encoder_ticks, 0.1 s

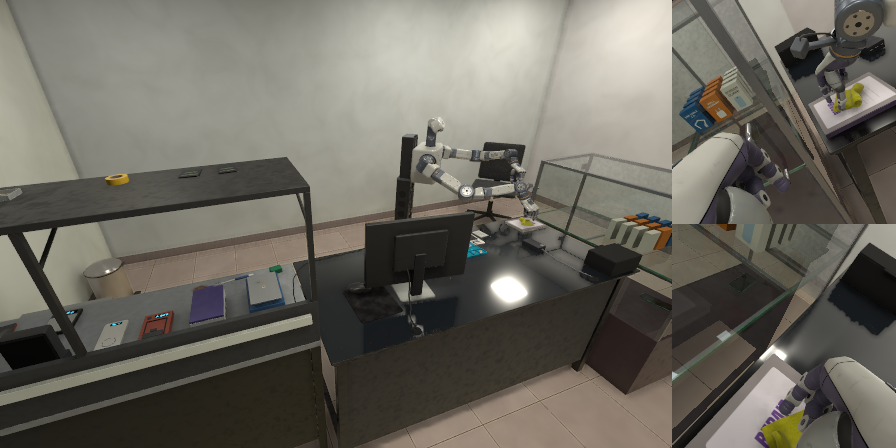R joints 63 14 -39 52 23 -75 58, 776 -195 805, 3 23 -97, 84 -53 -9, 24, tips 15 19 124, 15 74 125, 7 43 73, -10 40 65, -22 40 58. L joints 77 35 -64 82 83 -61 4, 664 93 938, -1 -21 -98, -76 63 -13, 21, tips 15 -21 124, 15 -72 125, 6 -43 74, -10 -40 66, -21 -40 59. Torso joints 586. Base. Camera 523 -2408 1710, -43 79 -45, 89 46 -3
2760,2206,1601,2645,2305,1198,2702,24,15,19,124,15,74,125,7,43,73,-10,40,65,-22,40,58,2923,2445,1317,2976,2993,1354,2096,21,15,-21,124,15,-72,125,6,-43,74,-10,-40,66,-21,-40,59,586,0,0,2048

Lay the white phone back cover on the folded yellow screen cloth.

2774,2223,1611,2684,2317,1157,2684,25,15,19,124,15,74,125,7,43,73,-10,40,66,-21,40,59,2923,2445,1317,2976,2992,1354,2097,21,15,-22,124,15,-73,125,6,-43,74,-10,-41,66,-21,-40,59,586,0,0,2048
